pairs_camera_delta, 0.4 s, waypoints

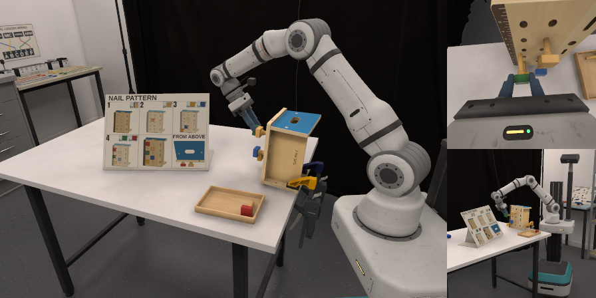R 119 -86 1135, 55 82 12, -40 39 -83, 32. Base. Camera 570, -4 -90 -43

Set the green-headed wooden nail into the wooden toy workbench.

position x=-1 y=+15 z=+2 rotation rx=-1.1 ry=+4.0 rz=-0.4 grip=-10 | base forward=-1 left=+0 turn_left=-0.1
